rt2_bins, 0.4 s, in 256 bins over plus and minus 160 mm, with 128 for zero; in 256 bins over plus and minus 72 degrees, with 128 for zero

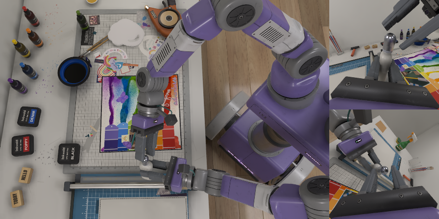R 527 -295 975, 67 52 -53, 67 -12 73, 40. L 554 -271 906, 53 -83 -18, -83 -46 -32, 26. Camera 572 -166 1826, -21 -21 -96, -70 71 0

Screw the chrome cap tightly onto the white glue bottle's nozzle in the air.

0 128 128 128 69 101 177 147 135 132 132 140 116 120 254
